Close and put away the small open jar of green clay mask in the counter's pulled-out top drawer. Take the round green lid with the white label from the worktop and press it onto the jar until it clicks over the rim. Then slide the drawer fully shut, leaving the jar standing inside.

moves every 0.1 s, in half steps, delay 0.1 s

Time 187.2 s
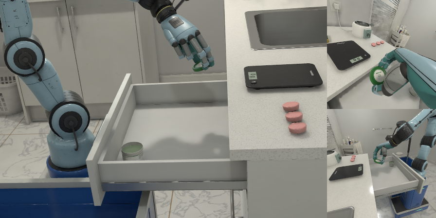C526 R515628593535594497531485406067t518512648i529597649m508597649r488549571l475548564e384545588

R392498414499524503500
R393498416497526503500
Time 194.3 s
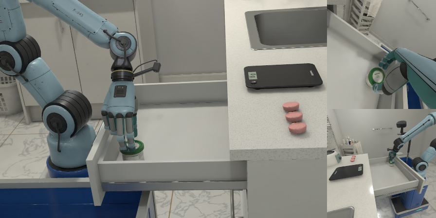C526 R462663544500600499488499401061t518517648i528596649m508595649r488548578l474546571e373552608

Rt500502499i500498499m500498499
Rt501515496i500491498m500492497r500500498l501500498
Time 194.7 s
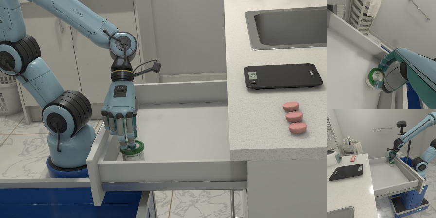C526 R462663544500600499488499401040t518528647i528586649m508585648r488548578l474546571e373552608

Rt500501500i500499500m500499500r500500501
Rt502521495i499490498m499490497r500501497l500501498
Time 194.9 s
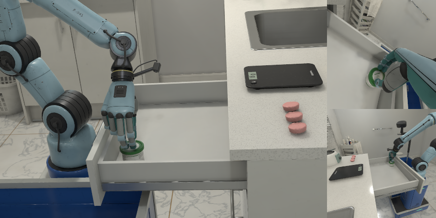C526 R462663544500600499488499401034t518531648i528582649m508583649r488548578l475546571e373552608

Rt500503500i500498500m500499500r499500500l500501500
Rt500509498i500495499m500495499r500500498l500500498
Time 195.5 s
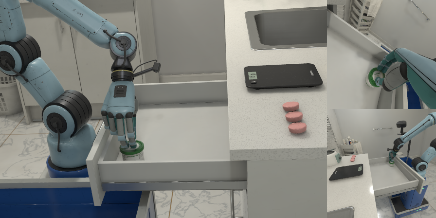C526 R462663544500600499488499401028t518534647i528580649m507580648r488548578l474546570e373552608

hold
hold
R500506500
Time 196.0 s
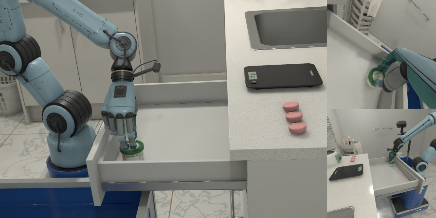C526 R462663544500600499488499401033t518530648i528581649m507581649r488548578l474546570e373552608

R500514500
R498516501
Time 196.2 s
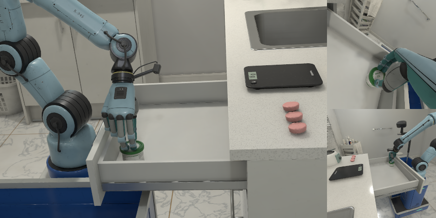C526 R462664544500600499488499401033t518530648i528581649m507581649r488548578l474546570e374552608

R498516501
R498518501
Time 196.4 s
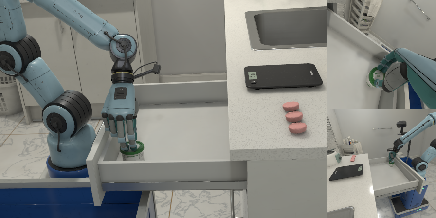C526 R462664544500600499488499401033t518530648i528581649m507581649r488548578l474546570e374552608

R498518501
Ri500501501m501501501
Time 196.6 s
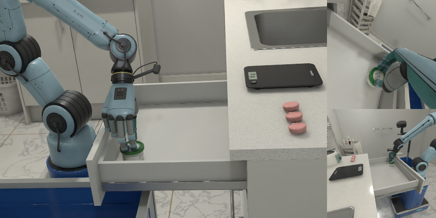C526 R462664544501600499488499401033t518530648i528581649m507581649r488548578l474546570e374552608

hold
hold
R498502501
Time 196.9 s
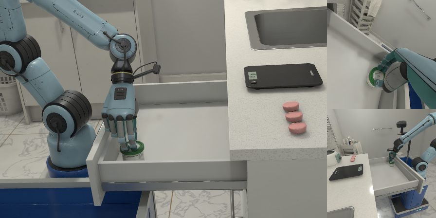C526 R462664544501600499488499401033t518530648i528581649m507581649r488548578l474546570e374552608

R498484501t500499500
R498454501500506500500
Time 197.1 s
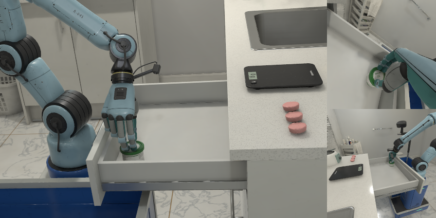C526 R462664544501600499488499401033t518530648i528581649m508581649r488548578l474546570e373552608

R497424499501512496500
R484402497503522490500
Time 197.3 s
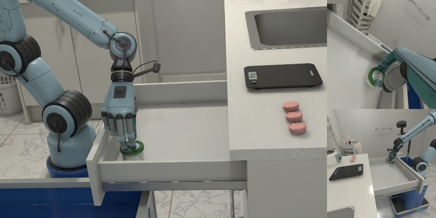C526 R462662544500600499487499401034t518530648i528582650m508582650r488548578l474546570e372552608

R467398496505530484500t500501500i500500499
R449418494504536482500
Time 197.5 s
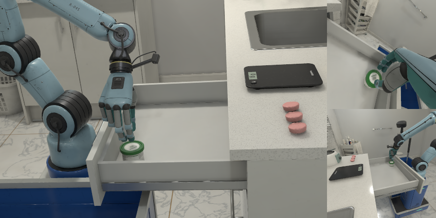C526 R461654544502600499482500402035t518529648i528582650m508582650r488548578l474546570e368553610

R436448492504538480500
R420476489504540480500
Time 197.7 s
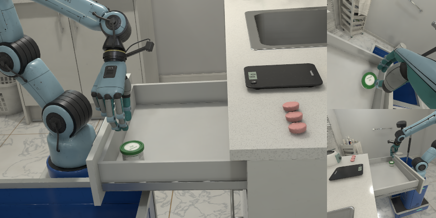C526 R458646543508600500472503404034t518530648i528581649m508582650r488548578l474546570e363555615

R407492487506540479500
R398500486506540479500
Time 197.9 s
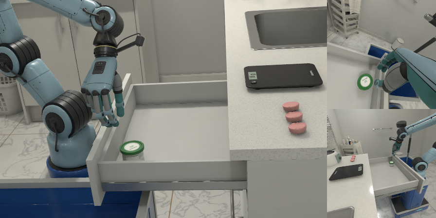C526 R452643542515599500462506408034t518530648i528582649m508582650r488548578l474546570e358557621

R398502486504538480500e514554639
R405512488504538480500e540552634
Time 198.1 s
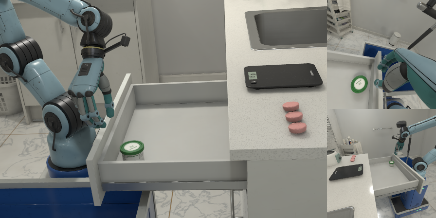C526 R444643541521598500452511413034t518530648i528582649m508582650r488548578l474546570e357561631

R416524489502538482500e562550620
R431552490502530487500e574538593
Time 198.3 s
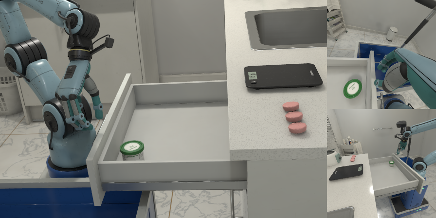C526 R436643540527596499443515419034t518530648i528582649m508582650r488548578l474546570e359566644

R444582492502518493500e573538564
R466610495e554536528
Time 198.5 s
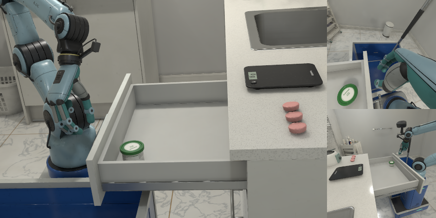C526 R430646539532595497436520425034t518530648i528582649m508582650r488548578l474546570e365569653

R484622497e530534496
R497622497
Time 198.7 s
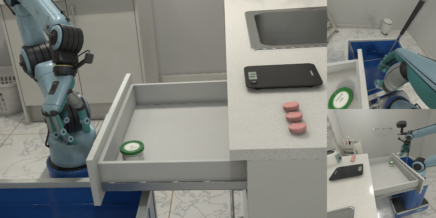C526 R426655538534594497434521428034t518530648i528582649m508582650r488548578l474546570e372572657

R501614497
R502592499498500501500
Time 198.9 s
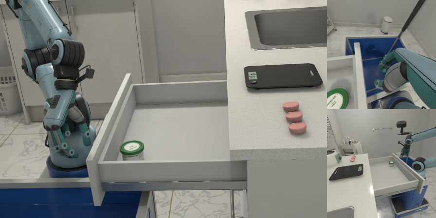C526 R426665538533594497434521428034t518530648i528582649m508582650r488548578l474546570e373574656

R503568501
R502538499
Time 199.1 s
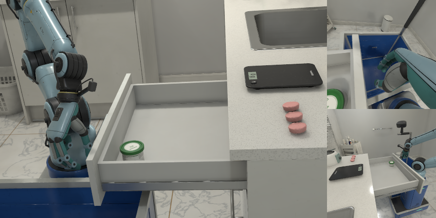C526 R426674538533594497434521428034t518530648i528582649m508582650r488548578l474546570e375574653

hold
hold
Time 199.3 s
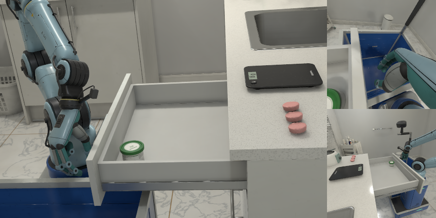C526 R426678538533594497434521428034t518530648i528582649m508582650r488548578l474546570e375574651

hold
hold
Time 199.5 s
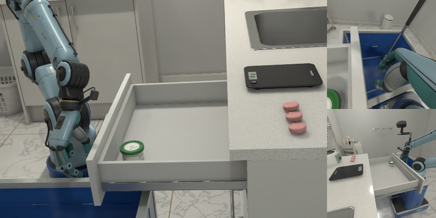C526 R426678538533594496434520428034t518530648i528582649m508582650r488548578l474546570e375574651

R511502501
R521504499
R530506496499502498500
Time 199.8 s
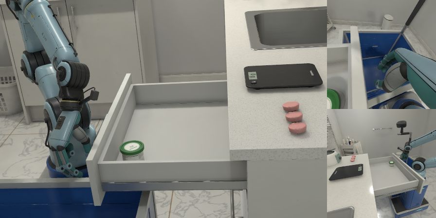C526 R427678538533594496434520428034t518530648i528582649m508582650r488548578l474546570e375574650

R536504494
R539502495499500498500
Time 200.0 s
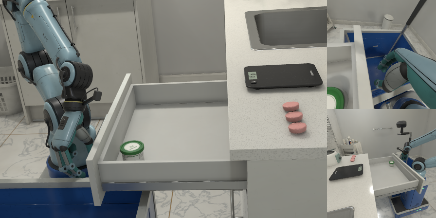C526 R429679538533594496434520428034t518530648i528582649m508582650r488548578l474546570e373574647

R540500495499496498500
R549500494496492495500
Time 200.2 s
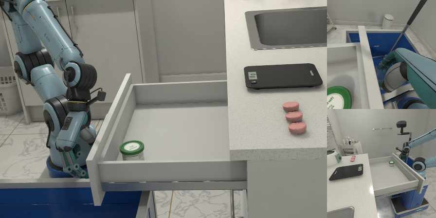C526 R432679537534594496434521428034t518530648i528582649m508582650r488548578l474546570e371573642

R561500492494488494500m499500500
R577502491489484491500t504496501
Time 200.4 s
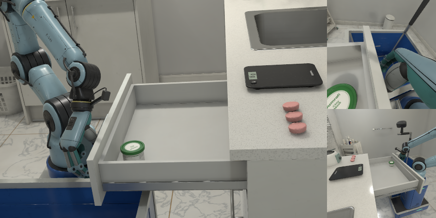C526 R435679537534594496435521427030t515534647i528582649m508582650r488548578l474546570e370572639

R592500490486482490500t504495501
R606502489483478487500t505494501
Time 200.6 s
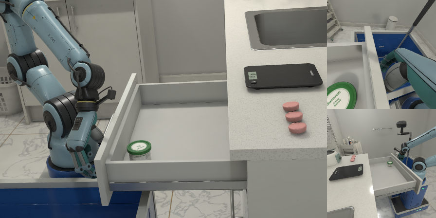C526 R441679536536593495439520424030t515534647i528582649m507582650r488548578l474546570e369572635

R616502488483476487500t505493502
R622502486482474485500t506492502
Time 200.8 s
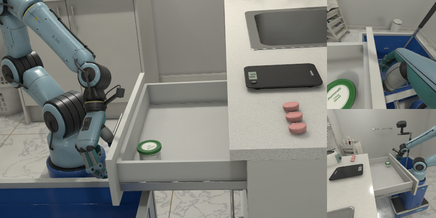C526 R450679535539592493444518419030t515534647i528582649m507582650r488548578l474546570e368572629

R624502485482474485500t506491502
R625500487480472484500t506491502
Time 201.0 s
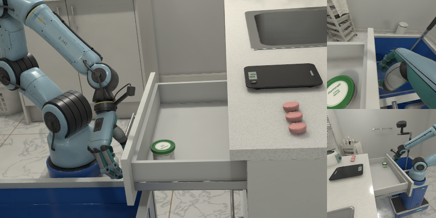C526 R460679534543590492451516414030t516534647i528582649m507582650r488548578l474546570e369572622

R625500487480472484500t505491501
R623500488480472484500t504491501
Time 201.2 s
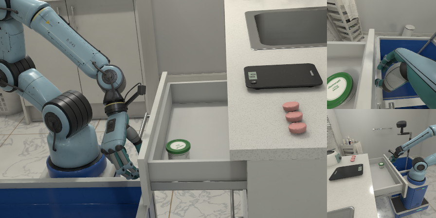C526 R470679533547588490458513410032t518532648i528582649m507582650r488548578l474546570e372573617

R622500486482474485500t504492501
R622500486482474485500
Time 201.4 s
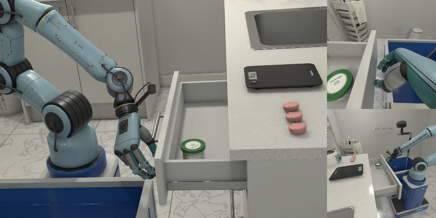C526 R480679532551585490466509406035t518529648i528582649m507582650r488548578l474546570e375575612

R622502486482474483500t504495501
R622502486482474483500t504496501
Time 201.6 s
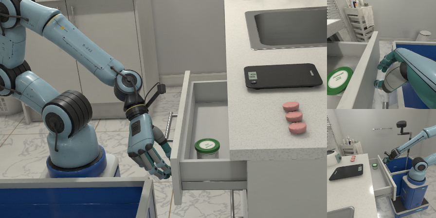C526 R491679531555583490474506404036t518528648i528582649m507582650r488548578l474546570e380578609

R622502486480474484500e559544467
R618500485480474486500t499506499m500497499e564530465
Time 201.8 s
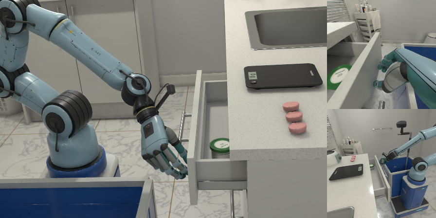C526 R501680530560580490481502402039t520525649i528582649m507582650r488548578l474546570e384582606

R609500486483476487500t497514497i500496499m500495498r500500497l501501498e565524467
R595500487485478488500t498520495i500493498m500493497r500500496l501501497e555526475
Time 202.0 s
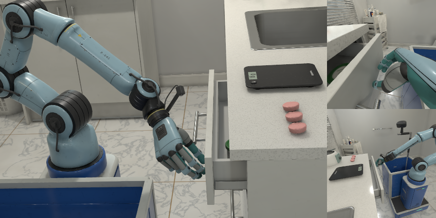C526 R511680528563577490488497401039t522525649i528582649m507582649r488548578l474546570e390584603

R579500490488482489500t498500500i501500501m500502501r500500501l500500501e545526478
R559500493490486491500e535522484
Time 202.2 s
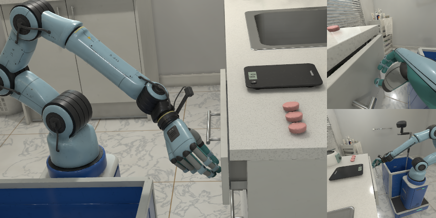C526 R520680527566574491495493400024t519536647i527579648m507577648r488548576l475547569e395586601

R545500495493490492500i501505502l500500502e525516487
R532500495i501504501e522506490
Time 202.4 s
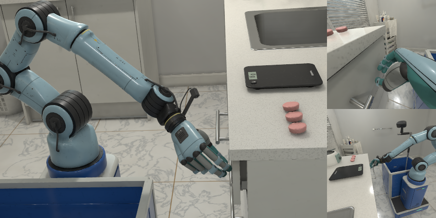C526 R526680527569572492499490401028t518534647i528579649m507580649r488548578l474546570e399588599

R524500496i501504501l501500500e522498490
R520500495e522492490
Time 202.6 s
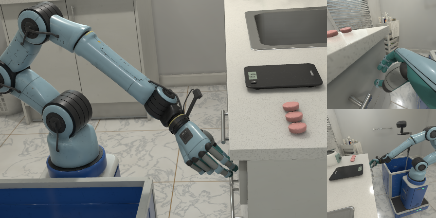C526 R529680527570571493501488401033t518530648i528580649m507581650r488548579l474547571e401588598

R516500497i500501500e522490490
R512500498i499499499e514494493
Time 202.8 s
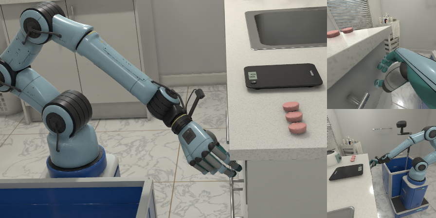C526 R531679526570571493501488401034t518530648i529583650m507581650r488548579l475546571e403588597

Ri499498499
hold
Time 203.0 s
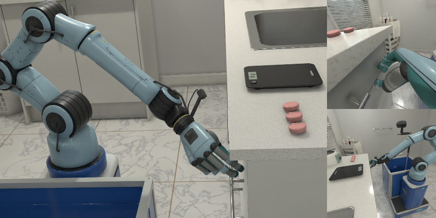C526 R532680526570571493501488401034t518530648i528583650m507581650r488548579l475546571e404587596

hold
R482498502t500499500i500501500m500501499
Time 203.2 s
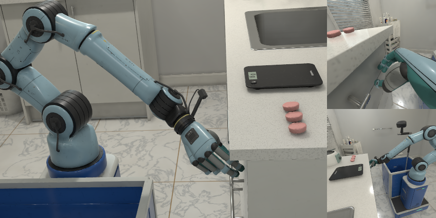C526 R532680526570571493501488401034t518530648i528582649m507581650r488548579l475546571e405587596

R461494503t500498500m500502499
R430482507t500496500i500504500m500504500
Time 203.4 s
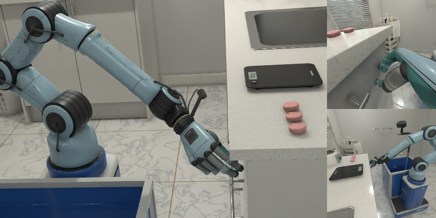C526 R531679526570571493501488401035t518530648i528582649m507582649r488548579l475546571e404587597

R412472509501500502500t500498500i500501500m500502500
R417464511501500515500t500496500i500504500m500504500
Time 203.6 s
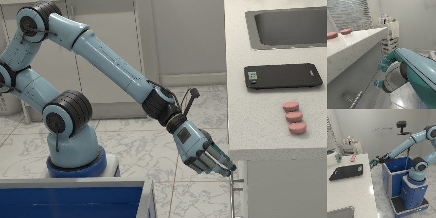C526 R525678527571570492501488401039t518527648i528584649m507584649r488548579l475546571e399587599

R433460508503500528500t500499500i500501500m500501500e479404512
R451454506505500540500t500496500i500504500m500504500e511376494
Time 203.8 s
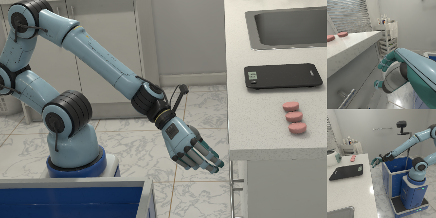C526 R518675528568573492501488401042t518526648i528585649m507586649r488548579l475546571e393584602

R457448504507500544500t500499500i500501500m500501500e520376489
R463446504505500547500t500496500i500504500m500504500e523382486
